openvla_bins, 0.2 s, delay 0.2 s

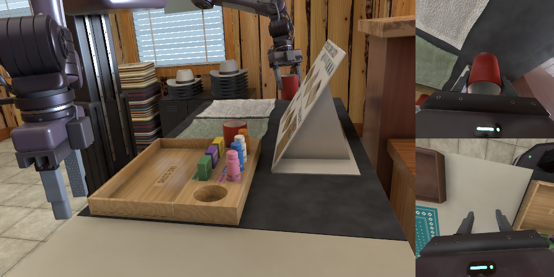R -192 85 463, 9 94 33, 0 -33 94, 50. L 294 -192 1179, 17 99 -2, 97 -16 20, 64. Base. Camera 341, -9 -94 -33

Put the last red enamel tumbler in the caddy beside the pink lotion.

128 128 128 128 128 128 115 104 130 109 129 136 131 136 128 128 128
